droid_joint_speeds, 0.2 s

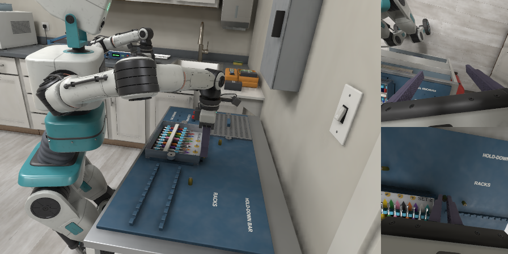R joints 119 44 -120 94 -70 80 63, 491 -257 94, 0 0 -100, -35 -94 0, 14. L joints 148 84 -126 119 105 -107 35, 329 400 160, 0 0 -100, 0 100 0, 128. Torso joints 309. Base. Camera 246 -973 533, 23 88 -42, 97 -22 7

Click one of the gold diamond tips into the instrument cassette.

[-0.14, -0.56, 0.18, -0.17, 0.11, -0.06, 0.38, 1.00, 0.00, 0.01, 0.00, 0.00, 0.00, 0.00, 0.00, 0.00, 0.000, 0.000, 0.000, 0.00]
